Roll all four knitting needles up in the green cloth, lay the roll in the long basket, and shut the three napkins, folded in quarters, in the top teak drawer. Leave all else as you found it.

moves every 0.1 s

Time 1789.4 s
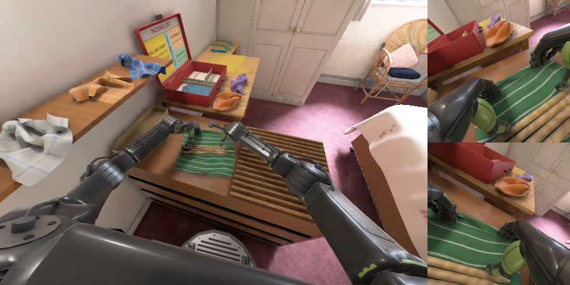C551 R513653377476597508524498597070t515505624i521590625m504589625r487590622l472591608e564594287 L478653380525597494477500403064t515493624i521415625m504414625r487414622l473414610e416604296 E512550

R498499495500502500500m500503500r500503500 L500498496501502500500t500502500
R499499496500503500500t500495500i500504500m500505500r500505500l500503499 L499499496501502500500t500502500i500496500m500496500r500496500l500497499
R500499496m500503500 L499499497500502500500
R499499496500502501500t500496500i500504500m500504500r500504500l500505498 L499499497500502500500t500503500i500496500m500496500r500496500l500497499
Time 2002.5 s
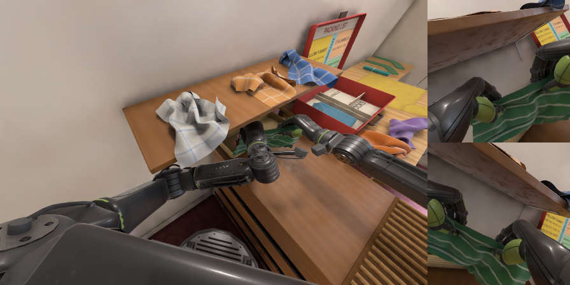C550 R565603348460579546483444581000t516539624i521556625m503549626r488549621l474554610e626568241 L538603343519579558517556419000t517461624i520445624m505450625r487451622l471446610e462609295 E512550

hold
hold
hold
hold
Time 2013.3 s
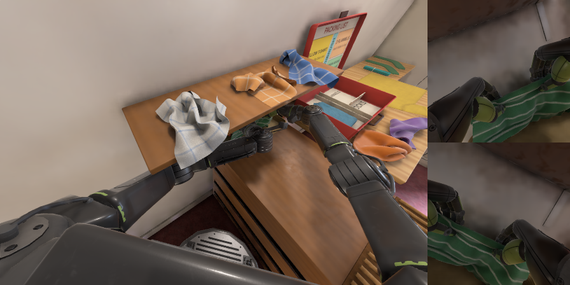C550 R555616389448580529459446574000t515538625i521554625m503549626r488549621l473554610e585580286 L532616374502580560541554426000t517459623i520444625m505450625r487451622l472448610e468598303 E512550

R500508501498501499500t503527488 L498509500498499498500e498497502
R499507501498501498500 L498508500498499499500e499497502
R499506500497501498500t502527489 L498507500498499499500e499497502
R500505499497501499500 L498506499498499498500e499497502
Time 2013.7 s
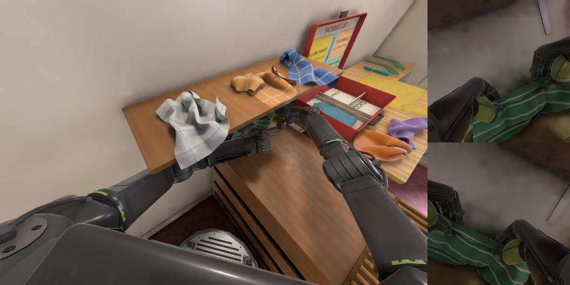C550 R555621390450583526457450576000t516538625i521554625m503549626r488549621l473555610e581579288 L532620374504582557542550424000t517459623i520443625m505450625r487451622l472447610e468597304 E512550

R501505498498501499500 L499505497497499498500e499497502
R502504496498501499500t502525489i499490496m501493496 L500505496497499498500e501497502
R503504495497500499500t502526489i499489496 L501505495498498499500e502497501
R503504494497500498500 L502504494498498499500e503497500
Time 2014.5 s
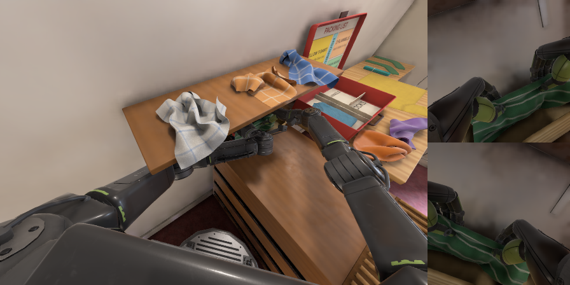C550 R558626386453586519454458578000t516538625i521555625m503549626r488549621l473555610e582579288 L535625370507586550545542421000t517459623i520444625m505450625r488452621l472447610e468594305 E512550

R503502495497500498500 L501502495497498498500e503496501
R503501495497500498500t501517494i499493497m501495497 L501502495497498498500e502496501
R502501495497500498500t501515495i499494498m501495498 L501502495497498498500e502496501
R503502494497501498500t501514495i499495498 L501501495497498498500e502496501
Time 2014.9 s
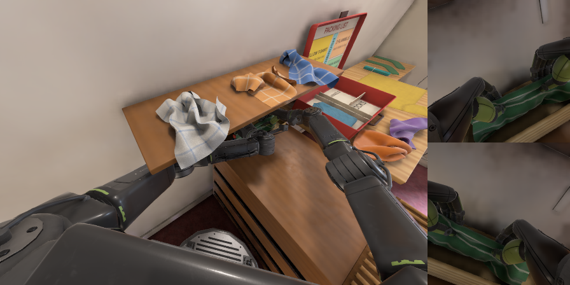C550 R559627384455588514452463579000t516538625i521555625m503549626r488549621l473554610e583578288 L536627368509588546547537420000t517459623i520444625m505450625r488453621l472447610e469593306 E512550

R503500495497501499500 L501500495e502495502
R502500496498500499500 L501500496498499499500e502495502
R501500497499500499500t501516495i500494498 L499500497e501495502
L499500498499498499500
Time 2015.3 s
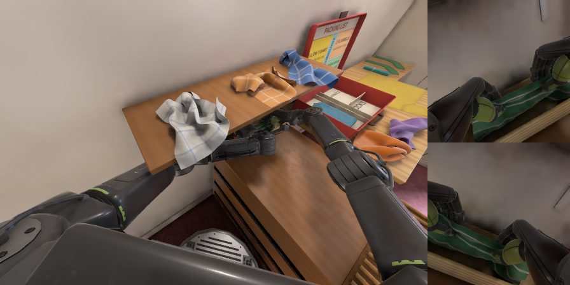C550 R560628383456589512451465580000t516538625i521555625m503549626r488549621l473554610e583578287 L537628367510589544548535419000t517459623i520444625m505450625r488453621l472447610e469591307 E512550

Rt501517494m501495497 L498499499
Rt501518493i499493497
Rt501519493i499492497m501494497
hold
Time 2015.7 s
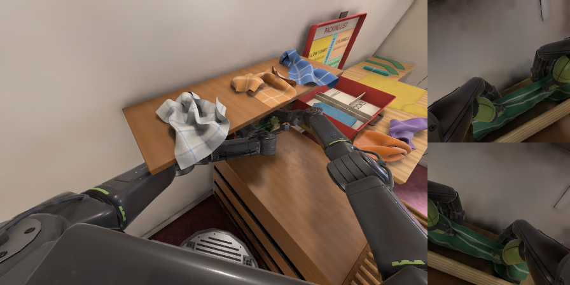C550 R560628383456589512451465580000t516538625i520555625m503549626r488549621l473554610e583578287 L537628367510589544549534420000t517459623i520444625m505450625r488453621l472447610e470591307 E512550

Rt501517495i500494498m501495498
Rt501515495
hold
Rt501517494m501495497 L498498499
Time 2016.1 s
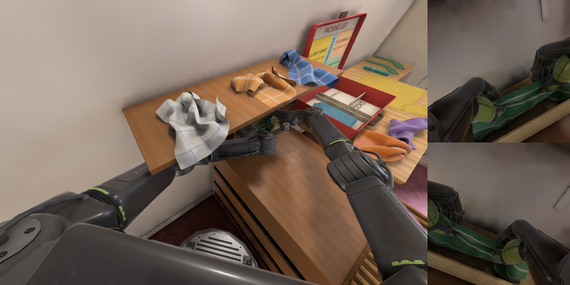C550 R560628383456589512451465580000t516538625i521555625m504549626r488549621l473554610e583578287 L537628367510589544549534420000t517459623i520444625m505450625r488453621l472447610e470591307 E512550

R500497499t501518494i500493498m501494497e504503499 Le500502502
Rt501519493i500492497e507508497 Le500505503
Rt501520493r500498499e509511497 Le500508503
Rt501521492i499491496m500493496e509511497 Le500509503
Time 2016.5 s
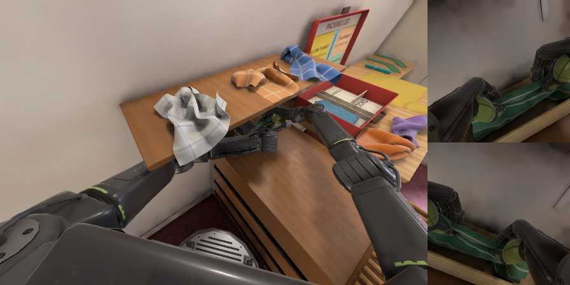C550 R561626385456589512451465580000t516538625i521555625m505549626r487548621l473554610e587579289 L538626369510589544549534420000t517459623i520444625m505450625r488453621l472447610e471591310 E512550

Rt501522491e509512497 Le500510504
R499498499t501521492e507512498 L498497499500499500500e500510504
Rt501519493i499492497m500494497e506510498 L499498499e501509503
Re504507499 Le502507501
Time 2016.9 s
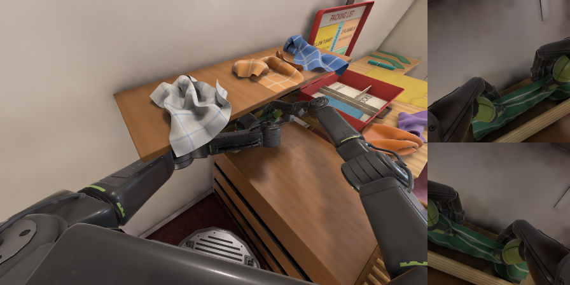C550 R563617388457589512451465580000t516538625i521555625m504549626r487548621l472554610e593575290 L540616372510589544548534419000t517459623i520444625m505450625r488453621l472447610e472586315 E512550

R500498499t501517494i500493498 L499499499
Rt500514496i500495499m501496498r500499500
Rt500512496i500496498
R499499499t500511496i500496498
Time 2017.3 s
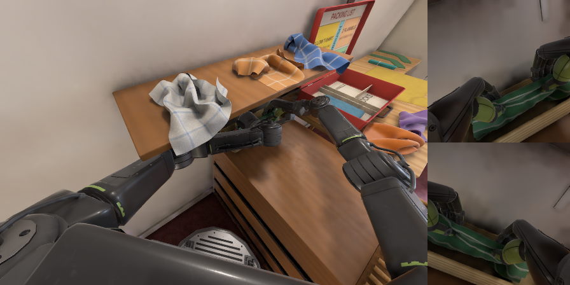C550 R563615388457589512451465580000t516537625i521555625m504549626r487548621l472554610e593574290 L540615372510589544548534420000t517459623i520444625m505450625r488453621l472447610e472586315 E512550

Rt500513496i500496498
Rt500514496i499495499m500495498
Rt500516495
Rt501517494i499494498m500495497r501498499 Le502506497
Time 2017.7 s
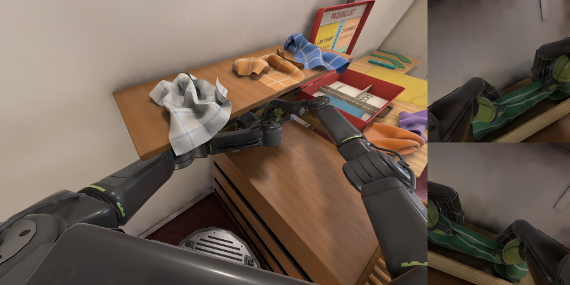C550 R563616388457589512451465580000t515537625i520554625m504549626r487548621l472554610e593574290 L540615372510589544548534420000t517459623i520444625m505450625r488453621l471447610e472586315 E512550

Rt501518494i500493497m501494497 Le504514492
Rt501519493 Le505517488
Rt501517495i500494498r500499500 Le507517486
Rt501516495m500495497 Le506512489
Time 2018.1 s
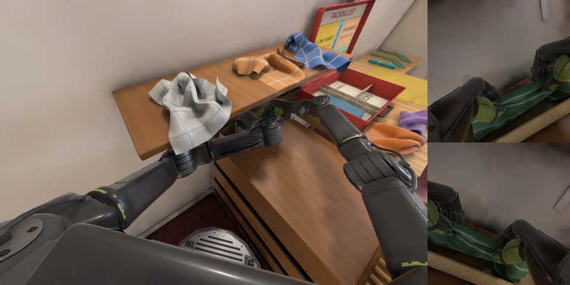C551 R565618383457589513452466581000t516537625i521555625m504549626r488548622l472554610e594577285 L541618368511589544547534419000t517459623i520444625m505450625r488453621l471447610e474595307 E512550

Rt500513496i500495499
Rt500514495i500495498
Rt500516495i499494498
Rt500515495m501495498
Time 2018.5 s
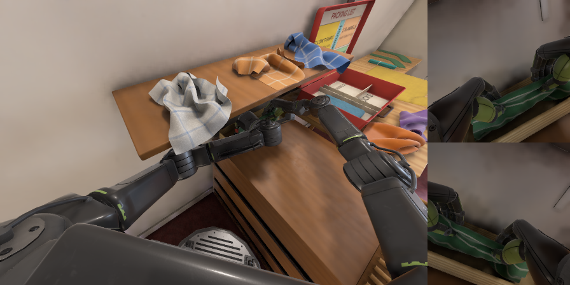C551 R565618384457589513452466581000t516537625i521555625m503549626r488548622l472554610e594577285 L541618368511589544547534419000t517459623i520444625m505450625r488453621l471447610e475596306 E512550

Rt500512497i500496499m501496499
Rt500512496m501496498
R500499498499501500500t500514496i500495498
R500500498499501499500t501515495i499494498m501495497 L499499498499499499500
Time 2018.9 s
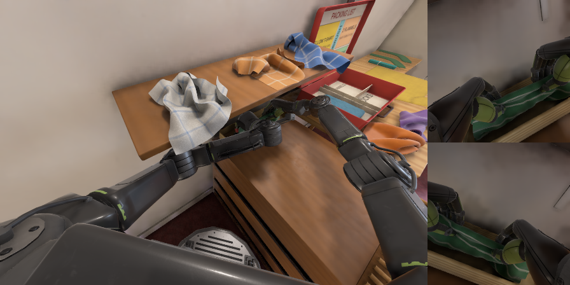C551 R565618383457589512452466581000t516537625i521555626m504549626r488548622l472554610e594577285 L541618368511589544547534419000t517459624i520444624m505450625r488453621l471447610e475596306 E512550

R501500498499501499500t501516495 L500500497e500496503
R502501497499501499500t501517494 L500501497499499499500e499494504
R502501497499501499500t501518494i500493497m500494497r500498499 L500502497498499499500e500495503
R502502497498501499500t501519494i500492497 L500502497498499499500e500496502
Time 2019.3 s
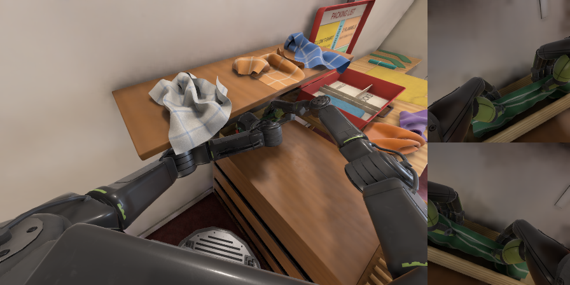C551 R566619382458590510452468582000t516537625i521555625m504549626r487548622l472554610e594577285 L542619367512590542548531418000t517459623i520444625m505450625r488453621l471447610e474595308 E512550

R502502497498500499500t501520493 L500502497498499499500e500496502
R502501497498500499500t501521493i499491497m501493497 L500501497498499499500e500496502
R501501497498501498500t501522491i499490496r501498499 L500502497498499499500e500496502
R501501498t501523491m501493496 L499502497498499499500e500496502
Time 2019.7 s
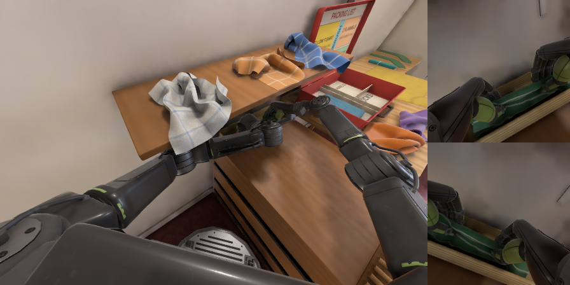C551 R567621381460591507451472583000t516538625i522555626m503549627r487548622l473554610e594577285 L543620366513591539548529417000t517459624i520444625m505450625r488453621l472447610e474593309 E512550

R501501498499501499500t501524491i499489496m501492496 L499502497498499498500e499497502
R501501498498501499500t502525490i498489495 L499503497498499498500e500496503
R501501498498501498500t502526489i498488495 L500503497497499499500e500496502
R501500499498501498500t502527489i499487495m502491495 L499502498e500496502
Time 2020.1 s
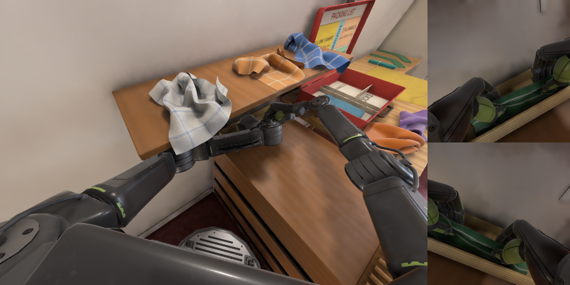C551 R567622380461592505451475583000t516538625i521554625m503549627r488548622l473554610e594577285 L543621365515592536548525416000t518459624i520444625m505450625r488454620l472447610e473591310 E512550

Rt502528488 L499502498499499499500e500497502
Rt502529488r500497499 Le500499500
Rt502529487i498486494
hold
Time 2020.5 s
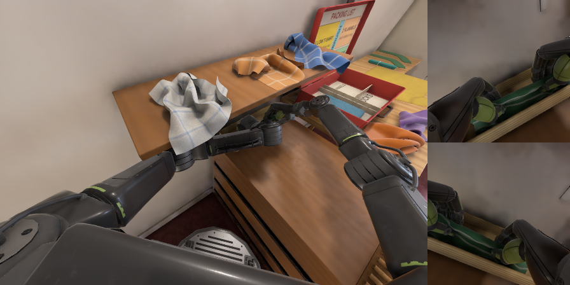C551 R567622380462592504451476584000t516538625i521555626m504549627r487548622l472555610e594576286 L543622365515592536548525416000t517459624i520444625m505450625r488454620l472447610e473591311 E512550

Rr501496498
Rt502528488r501497498 Lt500478490r500499500l501503499
Rt501520492i499491496m500496496r501500499l501499499 L498500500t499486494i500507497m500502498r500496501l500500499
R499498501t499505498i500500499m500506499r500508500l499505500 Lt498499499i500501500m500494500r499493501l500495500e500495503
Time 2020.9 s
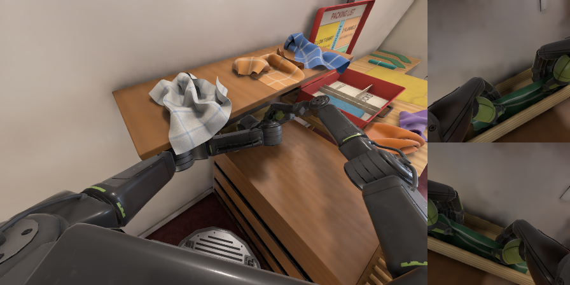C551 R567622380462592504451476584000t516538625i521555625m504550626r488549621l473555610e594576286 L543622365515592536549525416000t517459623i521443625m504449625r488453620l472446610e473591311 E512550

R498497501t499497499i500504500m500511500r500510500l499506499 L498499501t498506501i500497501m500491501r499488502l500493500
R497497502t499494499i500505500m500510499r500509499l499507499 L497499502t497510501i500495500m500489500r499484502l501493499e498493504
R497497502t499492500i500506500m500507499r500509500l500507499 L497498502t498510501i501495500r499487501l500494499e498492505
R496497502t499492500i500506500m500506500r500508500l501506500 L497497502t499507500i500495500m500494500r500491500l500493500e498493504
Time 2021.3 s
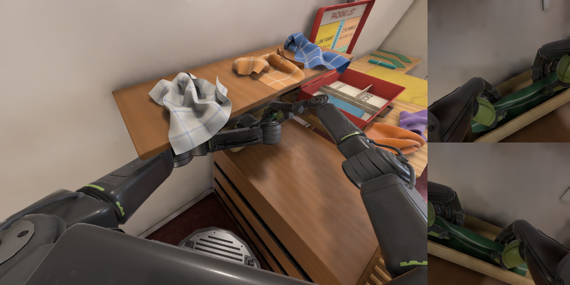C551 R567622382462592504451476584015t515532624i521562625m504562625r487561621l472564609e593576287 L542622366515592536549525417016t515469624i521438625m504437625r487436621l473437609e472587313 E512550

R498497501t500496500m500503500r500505501 L498497501t500503500r501497500e499494503
R497497501t500496500i500504500m500504500r500505500l500504500 L499497502t500503500i500496500m500496500r501497500l500494500e499492504
R497497501i500503500r500503500 L498498502r500498500e499493504
R497498501t500495500i500505500m500505500r500505500l500505500 L497497502t500505500i500495500m500496500r500496500l500495500e498494503
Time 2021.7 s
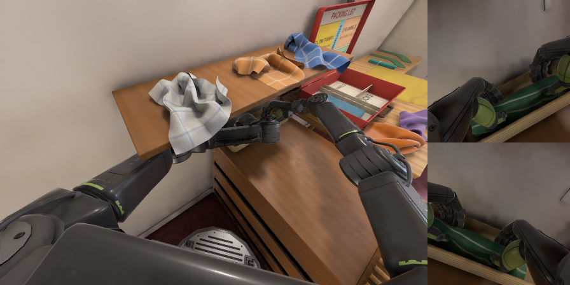C551 R566621383462592504451476584025t515527624i521567625m504567625r487567621l472569609e591575288 L542621367515592536549525417024t515473624i521434625m504433625r488433621l473430609e471584314 E512550

R498497501 L498497502l500497500e498494503
R498497501t500495500i500505500m500505500r500505500l500505500 L498497501t500505500i500495500m500495500r500495500l500496500e499493503
R498497500 L498497501l500497500e499493503
R498496499t500497500i500503500m500503500r500503500l500503500 L499496500t500503500i500497500m500497500r500497500l500497500e500493503
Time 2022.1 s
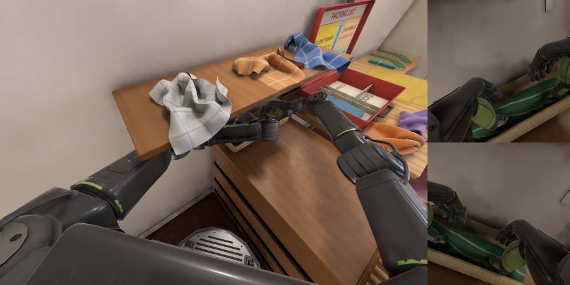C551 R566621383462592504451476584035t515522624i521572625m504572625r487573621l473574609e590574289 L542620368515592536549525416035t515478624i521428625m504428625r488427621l473426609e471581316 E512550

R499495498 L499496498e500493503
R500493497501500500500t500498500i500501500m500502500r500501500l500502500 L500493497t500502500i500498500m500498500r500499500l500498500e501493502
R501492495502500501500i500501500r500501500 L502492496501500501500i500499500m500499500r500499500e503492501
R502492494502500501500t500498500i500501500r500501500 L503492494502501501500t500502500i500499500m500499500r500498500e504491502
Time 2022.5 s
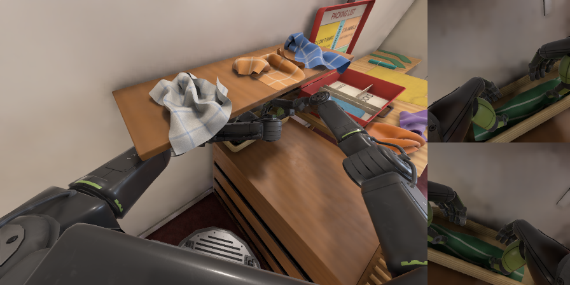C551 R566618382461592506451474584039t515520624i521574625m504574625r487574621l473577609e593574287 L542618366514592537549526417039t514480624i521426625m504426625r488426621l473423609e471578317 E512550

R503491493502500501500i500501500m500501500r500501500 L503490494502500501500i500499500m500499500l500499500
R503490493502500501500t500498500i500502500m500501500r500502500l500501500 L502490494502500501500i500498500m500498500l500499500
R502490493502500502500i500501500 L503491494502500501500r500499500l500499500
R502491494i500501500m500502500l500502500 L503491494502500501500t501502500r500499500l500498500
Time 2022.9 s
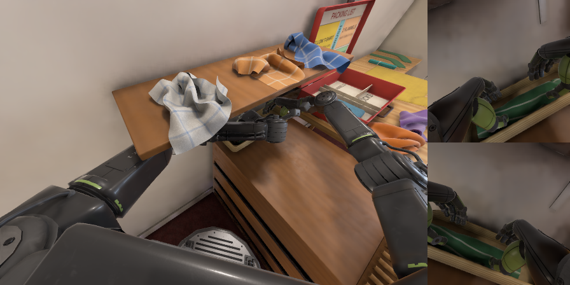C551 R568614380459591509452471583042t514518624i521575625m504575625r487576621l473577609e598575283 L544614364513591540548529417042t514481624i521424625m504424625r488424621l473422609e473576317 E512550

R502492495502500501500i500501500m500501500r500501500 L502492495502500501500i500499500m500499500r500499500
R501494496 L501494496
R500497497
hold
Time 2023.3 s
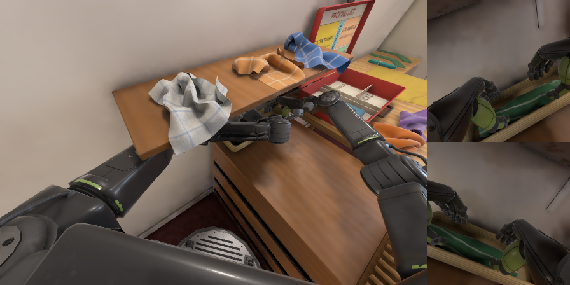C551 R568613379459591510452469582043t514518624i521576625m504576625r487577621l473579609e601576281 L544612363512590541548531418044t515483624i521424625m504424625r488424621l473421609e474575317 E512550

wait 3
R498498499
R497498498
R497498498
hold
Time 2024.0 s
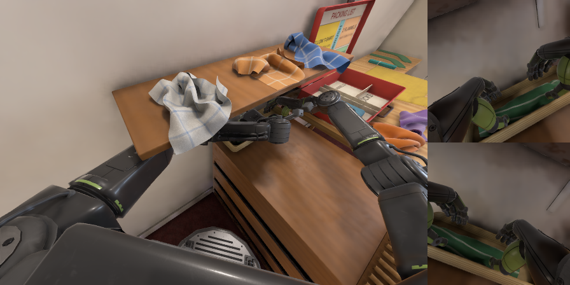C551 R568613379459591510452469582043t514518624i521576625m504576625r487577621l473579609e601576281 L544612363512590541548531418044t515483624i521424625m504424625r488424621l473421609e474575317 E512550

hold
hold
B496496500
B487489500
B477480500
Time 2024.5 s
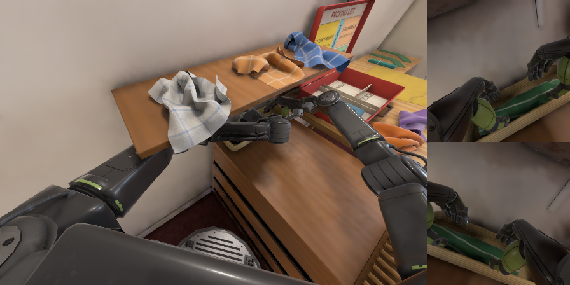C551 R569613377459591509452470582043t514518624i521576625m504576625r487577621l473579609e602575278 L545613362513591540548530418044t515483624i521424625m504424625r488423621l473421609e475575314 E512550

B468472500
B460466501
B456462501
B453460500
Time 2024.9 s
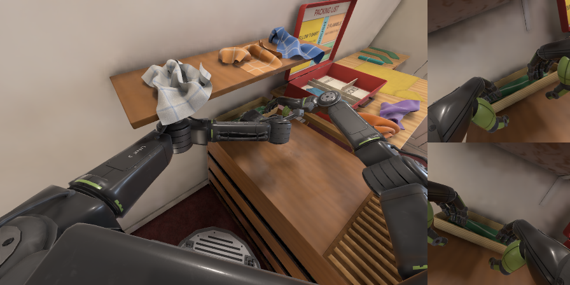C550 R567615379459591509451469582043t514518624i521576625m504576625r487577621l473579609e604578278 L544614363512590541549531419044t515483624i521424625m504424625r488423621l473421609e475577313 E512550

B452459500
B454460500
B458464500
B464469500
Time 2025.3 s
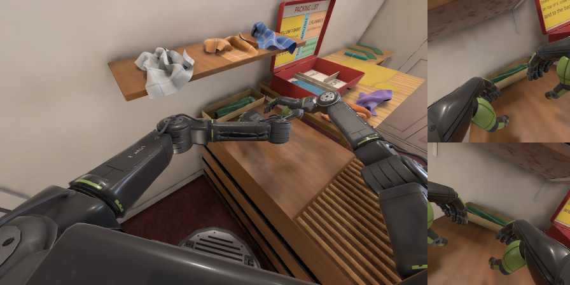C550 R566608380458590509450469581043t514518624i521576625m504576625r487577621l473579609e602571284 L543608364511590541550531419044t515483624i521424625m504424625r488424621l473421609e474571316 E512550

L497500502500500500500 B472476501
L498500502 B481483501
B490492500
hold
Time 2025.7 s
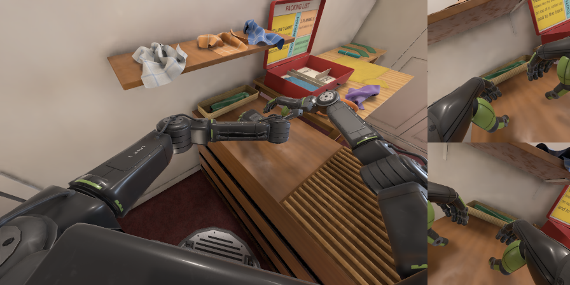C550 R566609383459590510452469582043t514518624i521576625m504576625r487577621l473579609e598572286 L542609368512590541548531418044t515483624i521424625m504424625r488424621l473421609e471572321 E512550

hold
hold
hold
hold
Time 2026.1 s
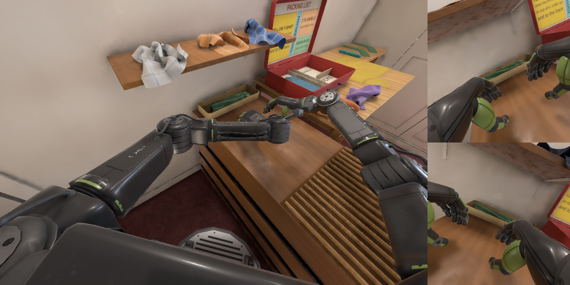C550 R567611382459591509451469582043t514518624i521576625m504576625r487577621l473579609e601574285 L543611367511590541549531419044t515483624i521424625m504424625r488424621l473421609e474573319 E512550

hold
hold
hold
R499497499 L499497499
